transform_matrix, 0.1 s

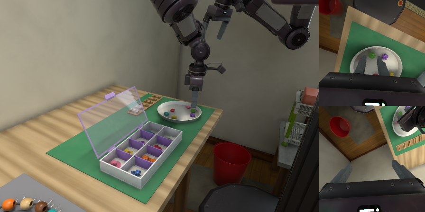R 377 -73 1066, 26 -4 -96, 25 97 2, 110. L 327 116 829, 0 0 -100, -44 90 0, 29. Camera -18 819 1169, 54 -73 -42, -79 -61 3
right matrix: -0.932 0.255 0.259 0.377 0.252 0.967 -0.045 -0.073 -0.262 0.023 -0.965 1.066; gripper: 0.110
left matrix: -0.898 -0.440 -0.003 0.327 -0.440 0.898 -0.001 0.116 0.003 0.000 -1.000 0.829; gripper: 0.029

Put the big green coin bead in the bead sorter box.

right matrix: -0.932 0.255 0.259 0.377 0.252 0.967 -0.044 -0.074 -0.261 0.024 -0.965 1.066
left matrix: -0.897 -0.441 -0.003 0.329 -0.441 0.897 0.001 0.117 0.002 0.002 -1.000 0.810
